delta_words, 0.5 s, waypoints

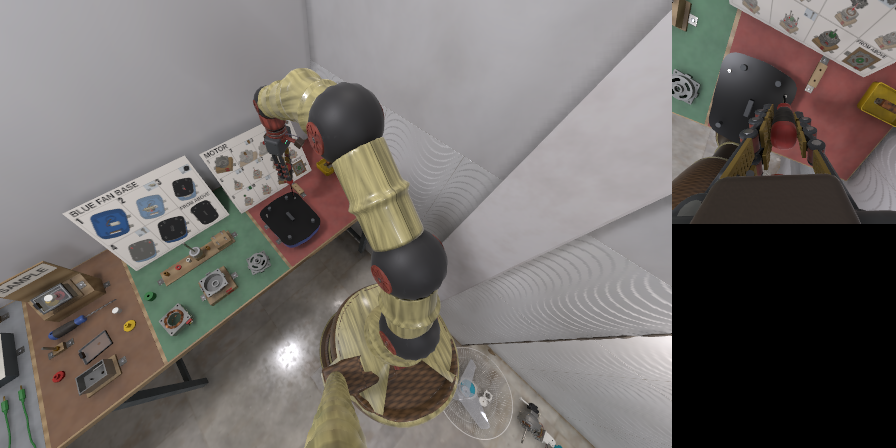R -187 655 607, 0 100 0, 36 0 93, 28. Camera 1704, 0 87 50, 100 0 0

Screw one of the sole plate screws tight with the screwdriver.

R right 2 near 2 ccw 70 close 28
